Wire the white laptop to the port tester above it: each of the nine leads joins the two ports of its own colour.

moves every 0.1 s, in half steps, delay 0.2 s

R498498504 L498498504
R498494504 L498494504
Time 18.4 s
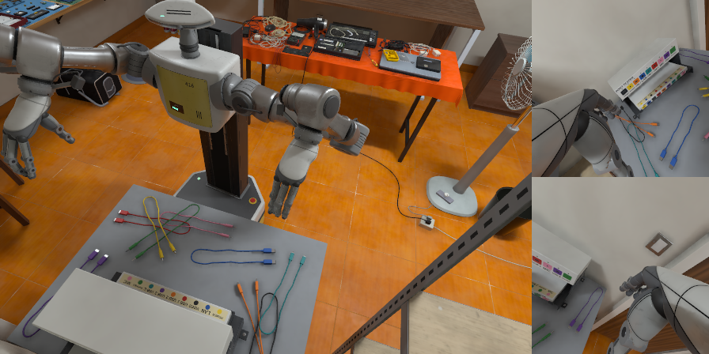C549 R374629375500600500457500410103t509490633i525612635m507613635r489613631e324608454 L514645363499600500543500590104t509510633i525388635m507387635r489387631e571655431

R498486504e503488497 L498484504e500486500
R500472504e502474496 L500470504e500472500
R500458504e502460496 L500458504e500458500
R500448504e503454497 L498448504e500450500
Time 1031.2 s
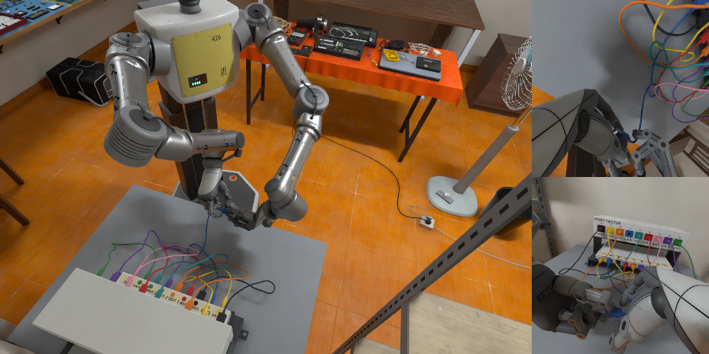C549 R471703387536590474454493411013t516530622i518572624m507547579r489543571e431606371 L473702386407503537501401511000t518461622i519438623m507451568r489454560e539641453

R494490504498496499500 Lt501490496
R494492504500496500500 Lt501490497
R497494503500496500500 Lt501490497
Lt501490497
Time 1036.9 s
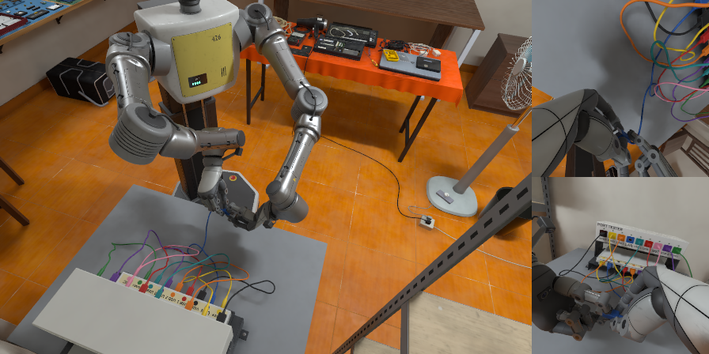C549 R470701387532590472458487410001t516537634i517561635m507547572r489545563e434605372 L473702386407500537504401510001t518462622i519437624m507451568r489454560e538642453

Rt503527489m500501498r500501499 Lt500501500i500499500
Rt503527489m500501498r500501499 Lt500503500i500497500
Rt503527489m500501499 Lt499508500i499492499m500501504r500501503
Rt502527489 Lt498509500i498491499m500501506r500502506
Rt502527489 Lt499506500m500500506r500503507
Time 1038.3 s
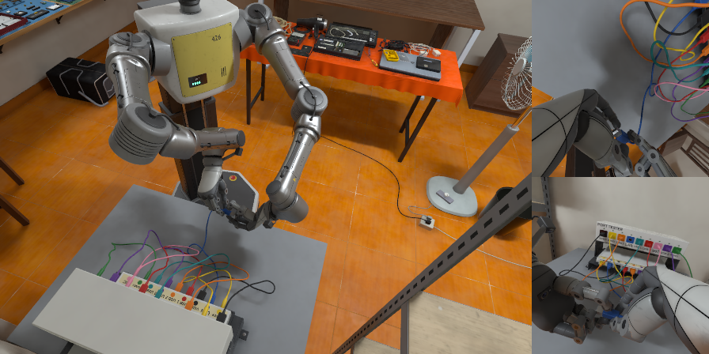C549 R470701387532590472458487410001t516537634i517561635m507549568r489546560e434605372 L474702386407500537504401510016t516472622i517426623m507453580r489456571e538642453

Rt502527489 L543498487
Rt502527489 L540496490
Rt502527489 L537484495493506497500
Rt502527489 L540466499482514492500
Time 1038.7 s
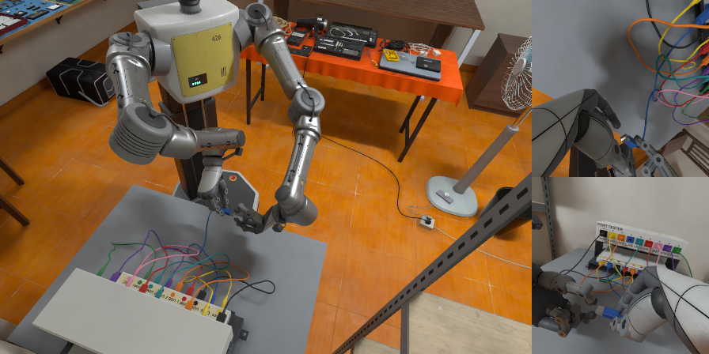C549 R470701387532590472458487410001t516537634i517561635m507549568r489546560e434605372 L481702383407500537504401510016t516472622i517426623m507453580r489456571e534642451

R500498504t502527489 L556438503469526486500
Rt502527489 L570414510459534479500e564424509
Rt502527489e505496502 L570390519452540476500e583404525
Rt502527489 L559378529450542475500e587398540
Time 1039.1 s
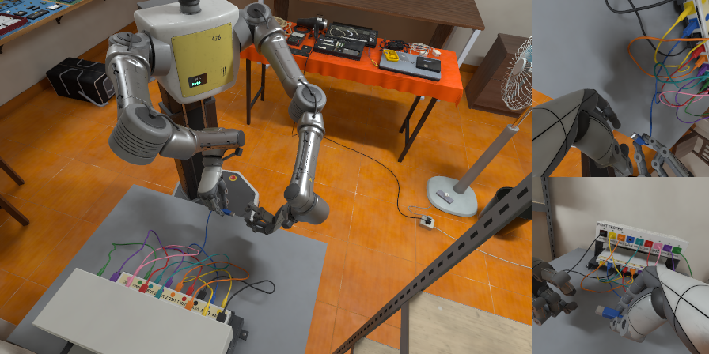C549 R470701387532590472458487410001t516537634i517561635m507549568r489546560e434605372 L490696382411510545500402521016t516472622i517426623m507453580r489456571e537637451

Rt502527489 L543370540449544477500e583396554
R497496503t502527489 L528370550450544475500
R497488497501512498500t502527489 L511366558448544474500
R495480491503524497500t502527489 L498370561450544475500
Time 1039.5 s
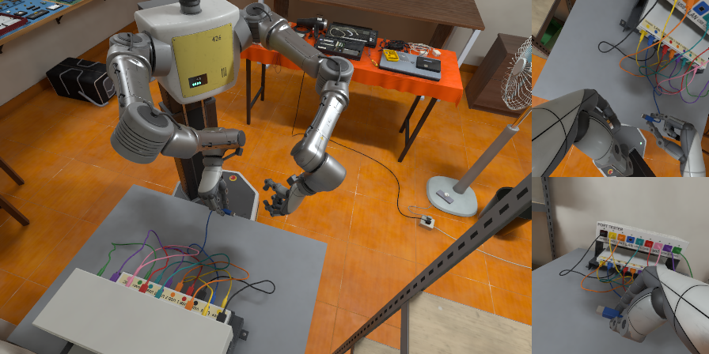C549 R470701387532590472458487410001t516537634i517561635m507549568r489546560e434605372 L504674387432543559495417555016t516472622i517426623m507453580r489456571e556615459

R493468486507536494500t502527489 L492368565449550477500e540408562
R491460481508544493500t502527489 L489372567448556474500
R490458478506548492500t502527489 L488370569447564471500
R490458478506550492500t502527489e479474497 L488372569448570470500
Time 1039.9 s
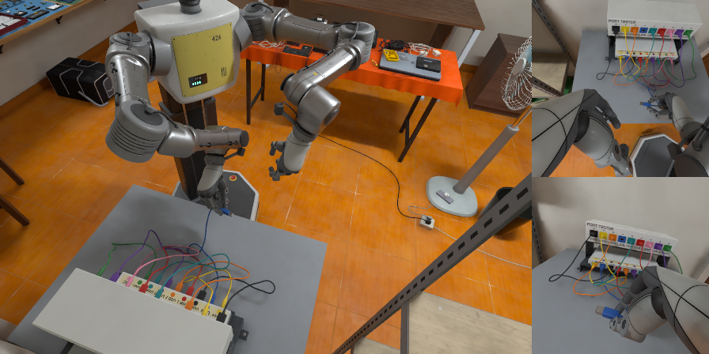C549 R469697385530590469445490417001t516537634i517561635m507549568r489546560e431603371 L506649399462575554504443582016t516472622i517426623m507453580r489456571e568595473

R489460475506550492500t502527489e483458499 L490376570451572469500
R491460472504550491500t502527489e478466496 L491376573451572469500
R486466454502552490500t502527489e465484495 L490376575448572470500
R482474433502556492500t502527489 L491380573448572470500
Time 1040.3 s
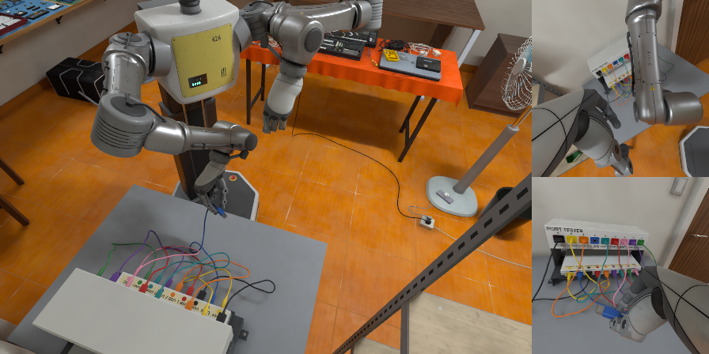C549 R467689380524590464419498441001t516537634i517561635m507549568r489546560e426597370 L506624412502596528536473589016t516472622i517426623m507453580r489456571e573579487

R477486406500556496500t502527489 L494388570452570469500
R473494391501554498500t502527489 L496398562458562472500
R471502381500554500500t502527489 L498424547469546481500
R473504382498552499500t502527489 L499452530481530489500
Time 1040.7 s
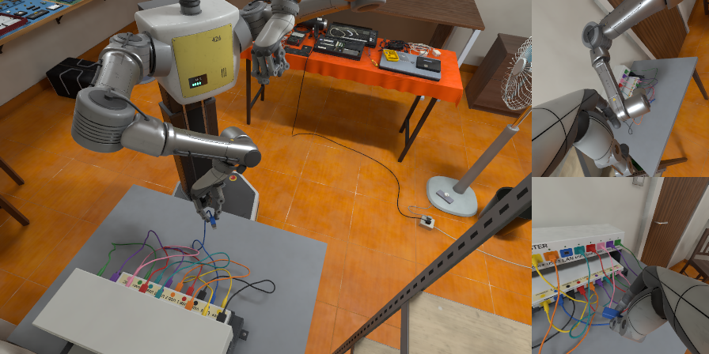C549 R463684367513590458403503477001t516537634i517561635m507549568r489546560e418595369 L506599425528594482573491567016t516472622i517426623m507453580r489456571e576571504

R473504382497550501500t502527489 L500476513492516494500
R472504384497548501500t502527489 L498492504
R471502390498542499500t502527489
R472500403498532499500t502527489
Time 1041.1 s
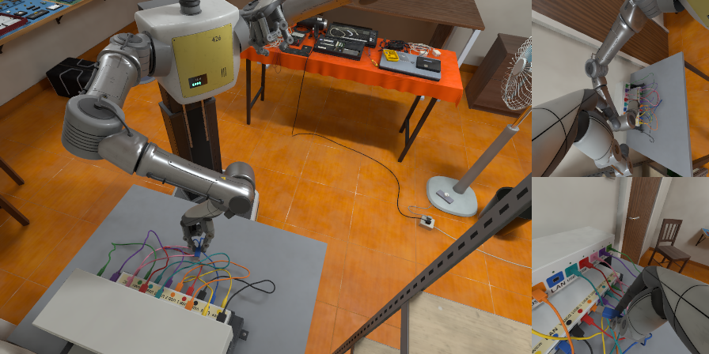C549 R457685342496590457401503515001t516537634i517561635m507549568r489546560e413599367 L506587431531586459587493549016t516472622i517426623m507453580r489456571e578569512

R478498428498518499500t502527489
R484498453t501527489
R493498477t501527489
Rt501527489
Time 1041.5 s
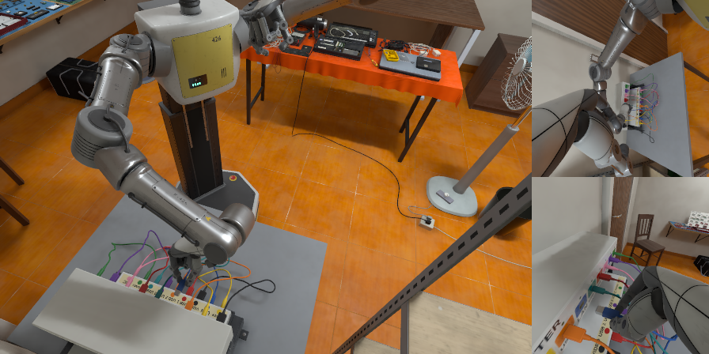C549 R451685321486590460408503539001t516537634i517561635m507549568r489546560e415605367 L506587431530586459587492549016t516472622i517426623m507453580r489456571e578569512

R499498502t501527489
Rt501527489
Rt501527489
Rt501527489
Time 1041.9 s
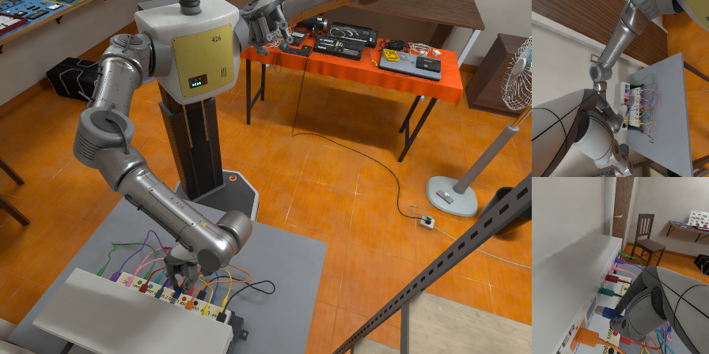C549 R450685318486590459408503539001t516537634i517561635m507549568r489546560e416605367 L506587431530586460587492549016t516472622i517426623m507453580r489456571e578569512

Rt501527489
Rt501527489
Rt501527489
Rt501527489
Rt501527489
Rt501527489
R498498499499500502500t501527489
R496498494503498503500t501527489
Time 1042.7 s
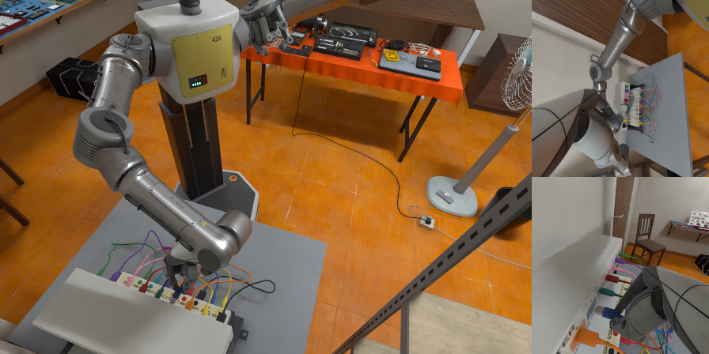C549 R450685318486590459408503538001t516537634i517561635m507549568r489546560e416605367 L506587431530586460587492549016t516472622i517426623m507453580r489456571e578569512

R496498494503498503500t501527489
R497498497501498503500t501527489
Rt501527489
Rt501527489
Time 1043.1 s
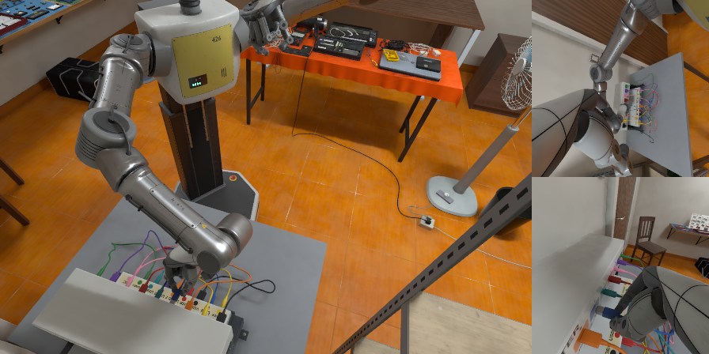C549 R450685317485590460407501538001t516537634i517561635m507549568r489546560e417605367 L506587431530586460587492549016t516472622i517426623m507453580r489456571e578569512

Rt501527489
Rt501527489
R498498499t501527489
R497498497t501527489
R495498496t501527489
R495498496t501527489
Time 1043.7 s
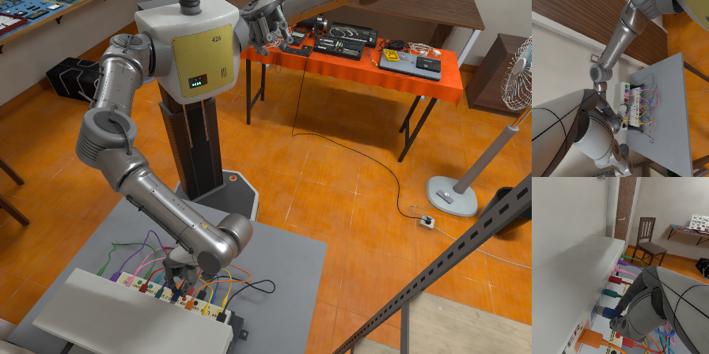C549 R450685316485590460407501537001t516537634i517561635m507549568r489546560e417606367 L506587431530586460587492549016t516472622i517426623m507453580r489456571e578569512

R495498496t501527489
R497498497t501527489
Rt501527489 L497500501
Rt501527489
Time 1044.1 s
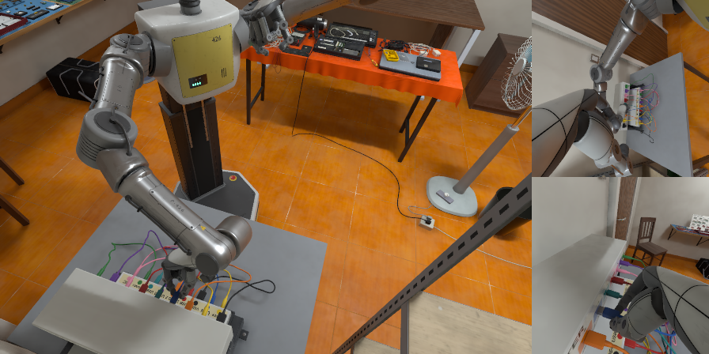C549 R449685315485590460407501537001t516537634i517561635m507549568r489546560e417606367 L506587431530586460587492549016t516472622i517426623m507453580r489456571e578569512

Rt501527489
Rt501527489
R496498498t501527489
R497498497t501527489
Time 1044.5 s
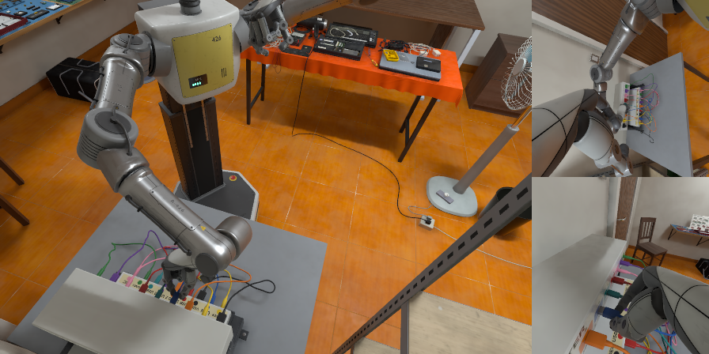C549 R449685315485590460407501537001t516537634i517561635m507549568r489546560e417606367 L506587431530586460587492549016t516472622i517426623m507453580r489456571e578569512

R495500496t501527489
R496500494t501527489
R494498493t501527489
R494498493t501527489
R493498490t501526489
